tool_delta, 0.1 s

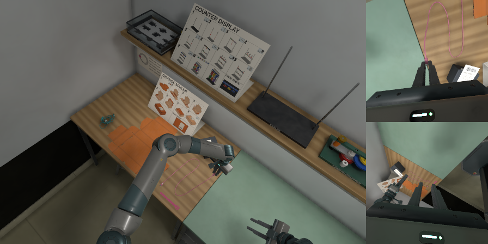R 452 1162 246, -41 76 50, -44 31 -84, 30. L 343 1325 568, 1 100 1, -65 0 76, 11. Base. Camera 2308, 9 82 57, 99 -11 0

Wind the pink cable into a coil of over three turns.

R474497498508472465500 L536474449500501492489 B500500500
